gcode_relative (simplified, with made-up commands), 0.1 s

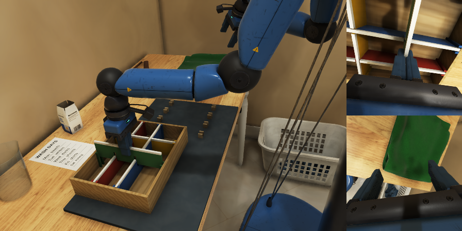R 456 -374 231, 44 -18 -88, 59 -68 44, 94. L 505 360 106, 0 0 -100, -14 99 0, 5. Base. Camera 31 833 616, 45 -72 -53, -87 -48 -9

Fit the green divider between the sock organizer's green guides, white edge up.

T2 G91 G1 X0.0 Y0.0 Z-2.6 A0.0 B0.0 C0.0 S0.1
